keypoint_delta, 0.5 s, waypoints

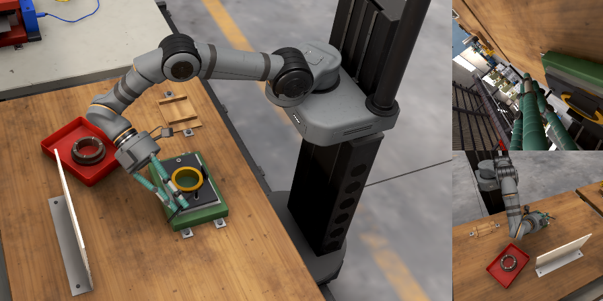R -39 1116 854, 67 46 -59, -40 88 23, 17. Base. Camera 1209, 5 73 68, 100 -6 0

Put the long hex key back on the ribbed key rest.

R501500501493515504506485496 B500500500
